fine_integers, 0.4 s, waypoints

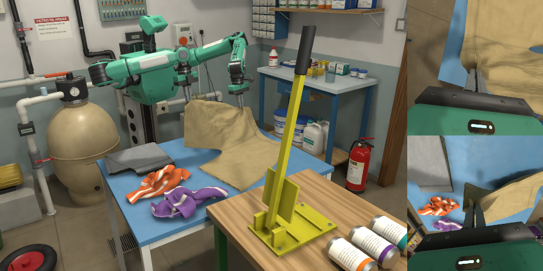R 594 -231 1116, 14 -2 -99, 17 99 1, 5. L 653 104 997, 15 -2 -99, -17 -99 -1, 4. Base. Camera 1663 -1276 1586, -63 66 -41, 74 67 -5
59389,-23081,111597,2557,29909,-77,457,65306,10427,99661,31187,-2646,2299,373,0,0,0

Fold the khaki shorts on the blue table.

59366,-23085,111636,2560,29906,-72,0,65293,10431,99686,31193,-2650,2308,0,7,-15,0
